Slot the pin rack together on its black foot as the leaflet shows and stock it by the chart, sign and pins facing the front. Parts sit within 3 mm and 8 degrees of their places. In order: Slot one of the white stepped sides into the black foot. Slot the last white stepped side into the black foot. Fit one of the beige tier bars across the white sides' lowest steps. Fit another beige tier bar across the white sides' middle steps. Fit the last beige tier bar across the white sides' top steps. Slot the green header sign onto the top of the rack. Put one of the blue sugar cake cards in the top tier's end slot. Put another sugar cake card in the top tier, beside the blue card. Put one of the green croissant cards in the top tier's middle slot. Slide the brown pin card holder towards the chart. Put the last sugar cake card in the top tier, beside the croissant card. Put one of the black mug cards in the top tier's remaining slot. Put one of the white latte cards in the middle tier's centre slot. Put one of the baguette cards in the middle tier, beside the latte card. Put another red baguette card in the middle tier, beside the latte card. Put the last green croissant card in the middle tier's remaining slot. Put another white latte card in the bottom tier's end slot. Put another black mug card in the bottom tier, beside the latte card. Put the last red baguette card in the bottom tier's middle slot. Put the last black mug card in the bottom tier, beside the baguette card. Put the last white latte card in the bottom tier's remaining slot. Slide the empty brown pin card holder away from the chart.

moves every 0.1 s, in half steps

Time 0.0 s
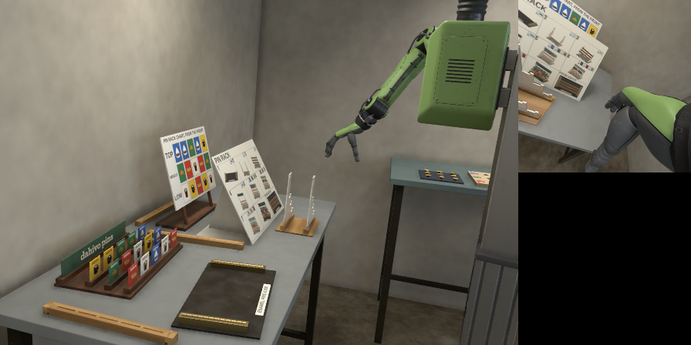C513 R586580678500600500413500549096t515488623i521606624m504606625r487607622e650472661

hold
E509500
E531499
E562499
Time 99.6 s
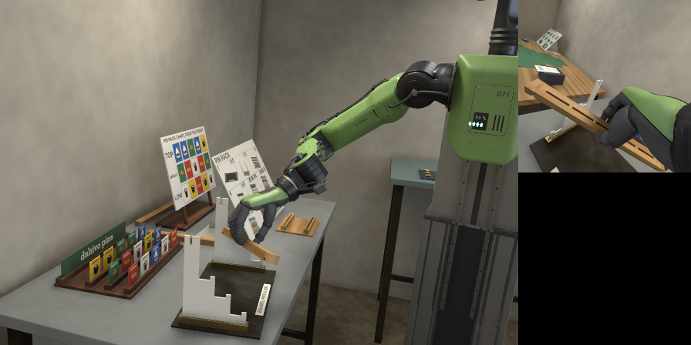C513 R502597493478595476406473478019t514531625i521564625m504566625r487567621e548555585

R538526502508528481500
R536528502508528479500
R539528500509526477500
R541528498509524475500
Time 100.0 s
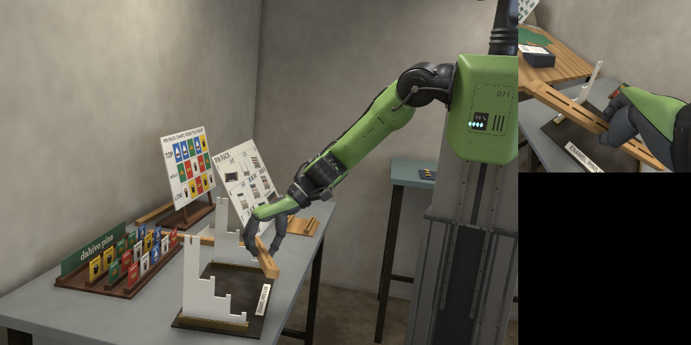C513 R511604494490598485401490496019t514531625i521564625m504566625r487567621e558570575

R544526497509522475500
R539528498511522476500
R522534503513520476500
R499540506516518481500
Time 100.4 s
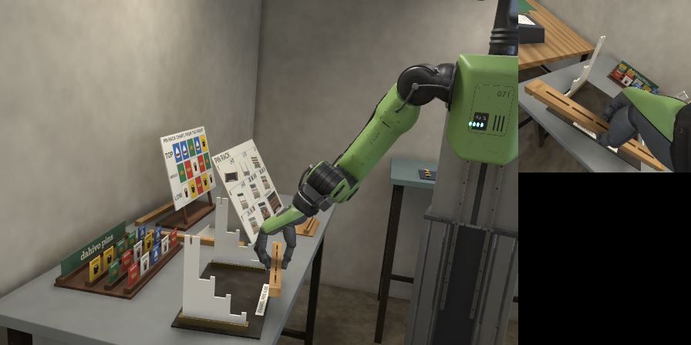C513 R518611495506600495401507512019t514531625i521564625m504566625r487567621e564578564

R462540515514514493500
R431536524509508504500
R425526527506502509500
R438516524504500509500
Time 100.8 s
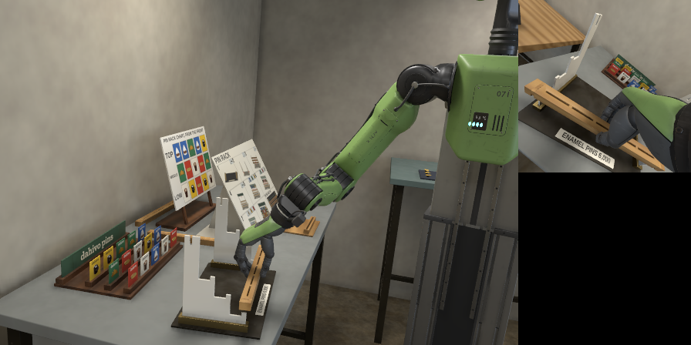C513 R505618499505600501402504517019t514531625i521564625m504566626r487567621e560577562

R464506515
hold
R500496502500500502500
hold
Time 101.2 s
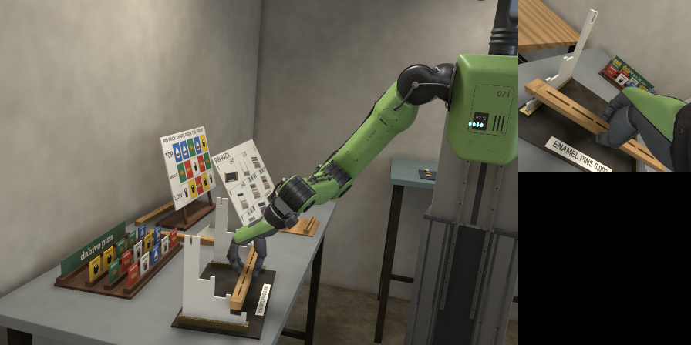C513 R502619501503600502402502518019t514531625i521564625m504566625r487567621e558575563

hold
hold
R500508498500500498500
R500518498
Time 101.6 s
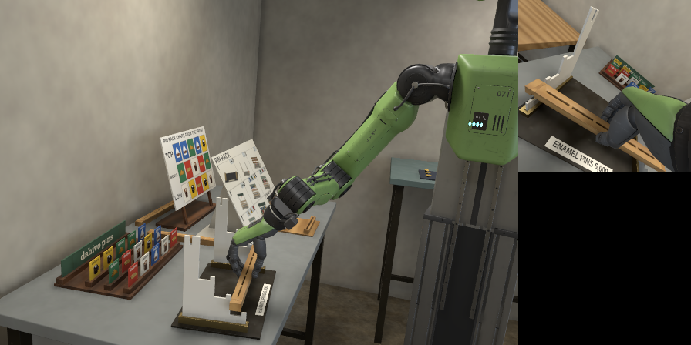C513 R502620501503600502402503518019t514531625i521564625m504566625r487567621e559575562

R500514498500500498500
hold
hold
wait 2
R500500500
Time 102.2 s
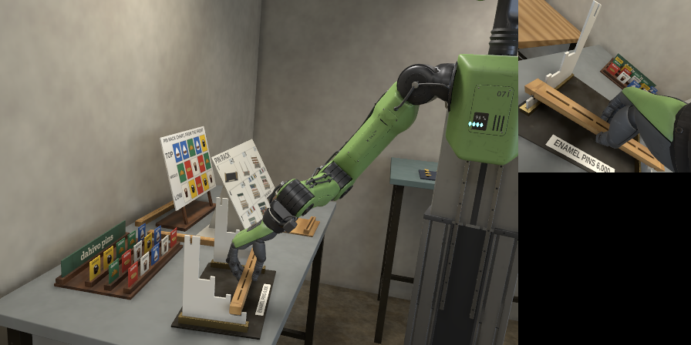C513 R502621500504600502402504518019t514531625i521564625m504566625r487567621e559576562

R500504500
R500510500498500500500
R500512500
R500512500
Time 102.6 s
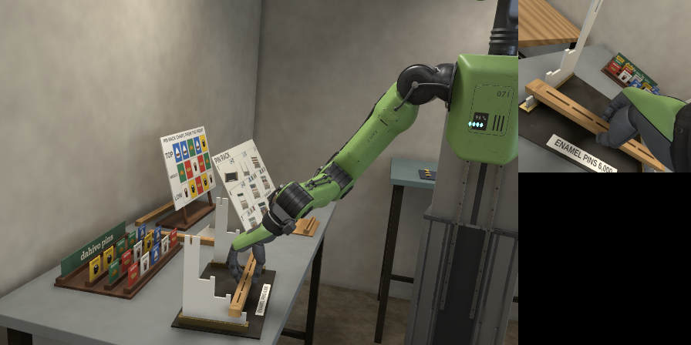C513 R502623501504600501402504518019t514531625i521564625m504566625r487567621e559576562

R500512500500500498500
R502510500
R500506500
R500504500
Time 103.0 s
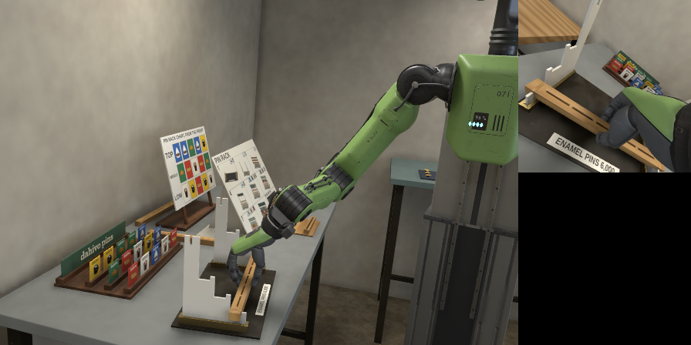C513 R502625501505600501402505518019t514531625i521564625m504566625r487567621e560576562

R500502500
R502502500
hold
hold
hold
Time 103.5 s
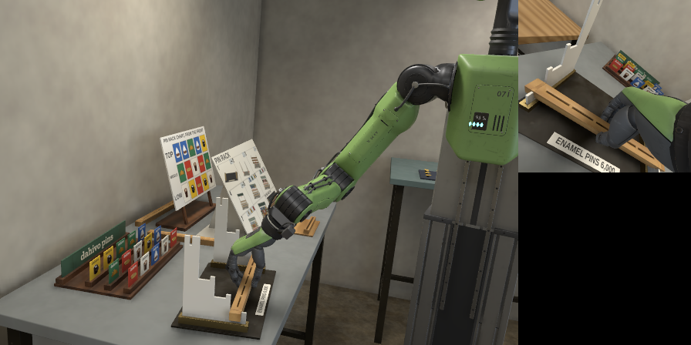C513 R502625501505600501402505518019t514531625i521564625m504566625r487567621e560577562

Rt502484500i500509500m500510500r500511500
Rt505480499i499508499m500509499r501510499
R500500500t506479498m500509499r501511499
R500500500t500490498i500508500m500505500r500503500
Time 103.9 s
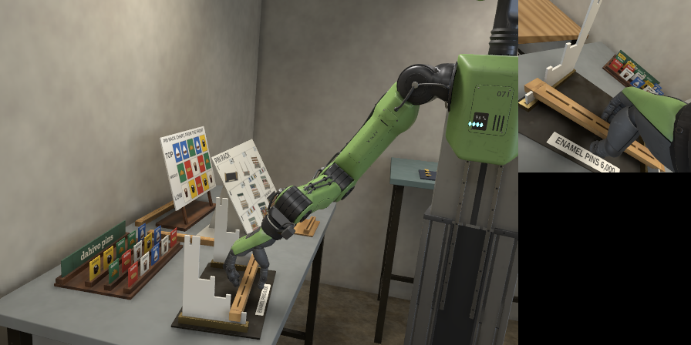C513 R502626501505600501402505518047t519511624i520572624m504575625r488578620e560577562

Rt497503500i501504501m500501501r499499501
Rt496508501
Rt498508500
Rt499505500m500499500
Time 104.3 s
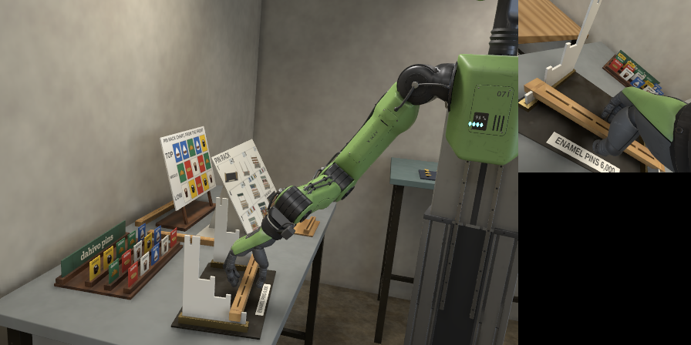C513 R502626501505600501402505518042t515518624i521576625m504576626r487576621e560577562

hold
hold
hold
R500488498
R502476498502500502500
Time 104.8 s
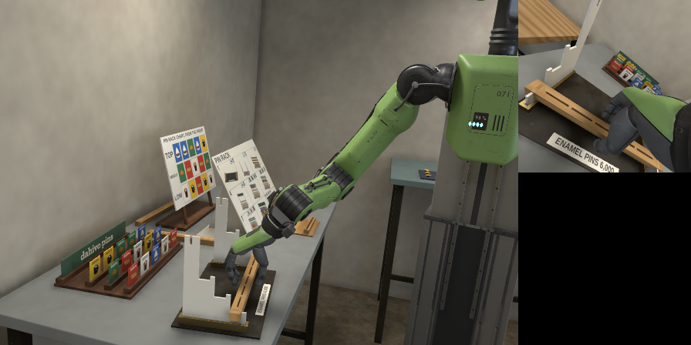C513 R502624501505600502402505518040t515520624i521576625m504575626r487576621e560576562

R502466500501500504500
R502458500501500504500
R500436498505502505500
R499416496507502506500
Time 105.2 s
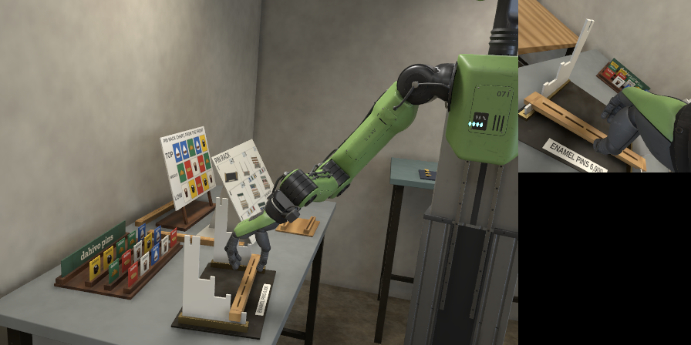C513 R502612501501600504402500519040t515520624i521575625m504575626r487576621e557574562

R499418496505502507500
R502434500505502505500
R502462502
R502488500
